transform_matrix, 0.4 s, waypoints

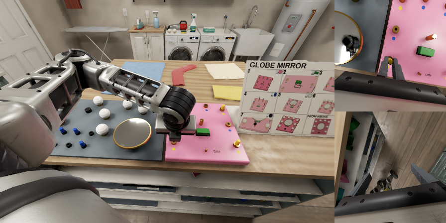R 273 -402 1016, 15 -9 -98, -50 -87 0, 110. L 367 146 984, 31 15 -94, 42 -91 0, 13. Base. Head 28 43. Camera 113 39 1351, 65 34 -68, 47 -88 0
right matrix: 0.855 -0.495 0.152 0.273 -0.488 -0.869 -0.085 -0.402 0.174 -0.001 -0.985 1.016; gripper: 0.110
left matrix: 0.851 0.423 0.311 0.367 0.396 -0.906 0.148 0.146 0.345 -0.002 -0.939 0.984; gripper: 0.013
base: 0.000 0.000 0.000
head: 0.489 0.749

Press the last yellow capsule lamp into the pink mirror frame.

right matrix: 0.863 -0.484 0.147 0.273 -0.477 -0.875 -0.082 -0.401 0.168 0.000 -0.986 1.016
left matrix: 0.845 0.435 0.310 0.366 0.409 -0.900 0.148 0.145 0.344 0.002 -0.939 0.975; gripper: 0.000
base: 0.000 0.000 -0.001
head: 0.486 0.747
